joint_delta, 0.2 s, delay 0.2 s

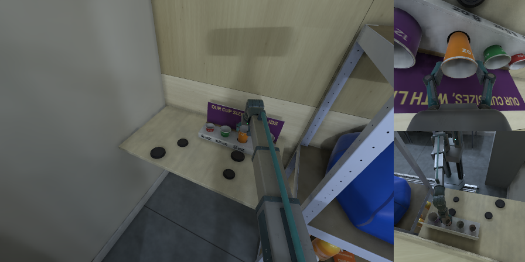R joints -21 95 163 163 0 -73 0, 859 308 124, 34 13 -93, -36 93 0, 68. Torso joints 604. Camera 31 208 783, 68 34 -65, 45 -89 0

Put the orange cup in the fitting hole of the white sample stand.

R500479498498501526500528
